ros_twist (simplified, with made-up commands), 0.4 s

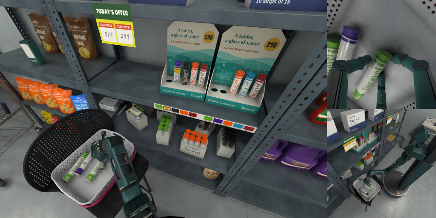R 438 389 130, 5 20 -98, -18 -96 -21, 49, tips 0 -33 153, 29 17 153, -28 16 152. Base. Head 9 43. Camera 112 13 851, 73 12 -68, 16 -99 0

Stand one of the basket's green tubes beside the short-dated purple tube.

twist: {linear: {x: 0.000, y: 0.000, z: 0.000}, angular: {x: 0.00, y: 0.00, z: 0.00}}
gripper: {position: 0.027}
thumb: {thumb_x: 0.000, thumb_y: 0.032, thumb_z: 0.002}
index: {index_x: -0.019, index_y: -0.012, index_z: 0.000}
middle: {middle_x: 0.015, middle_y: -0.010, middle_z: 0.001}
cmd_vel: {linear: {x: 0.000, y: 0.000}, angular: {z: 0.000}}
head: {pan: 0.00, tilt: 0.00}
